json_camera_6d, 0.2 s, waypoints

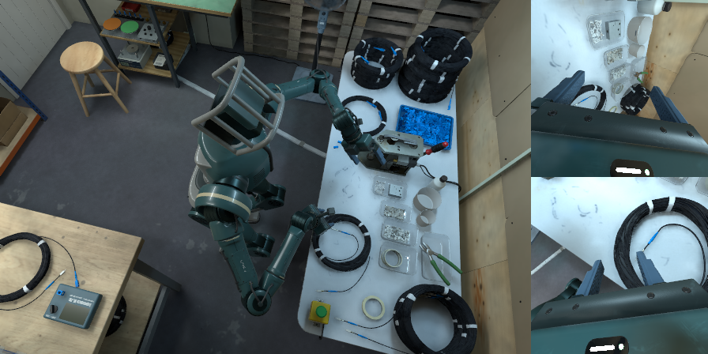R 245 166 1285, 56 5 82, 50 77 -39, 56. L 400 -62 1235, 59 67 45, 58 3 -82, 110. Base. Camera 2053, 0 -44 -90
{"right": {"position": [0.245, 0.166, 1.285], "rotation": [0.658, -0.631, -0.410, 0.499, 0.774, -0.390], "gripper": 0.056}, "left": {"position": [0.400, -0.062, 1.235], "rotation": [0.563, -0.740, 0.369, 0.578, 0.033, -0.815], "gripper": 0.110}, "base": [0.000, 0.000, 0.000]}

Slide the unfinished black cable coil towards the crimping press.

{"right": {"position": [0.254, 0.171, 1.314], "rotation": [0.668, -0.626, -0.403, 0.492, 0.778, -0.392], "gripper": 0.056}, "left": {"position": [0.401, -0.062, 1.235], "rotation": [0.563, -0.740, 0.369, 0.578, 0.033, -0.815], "gripper": 0.110}, "base": [0.000, 0.000, 0.000]}
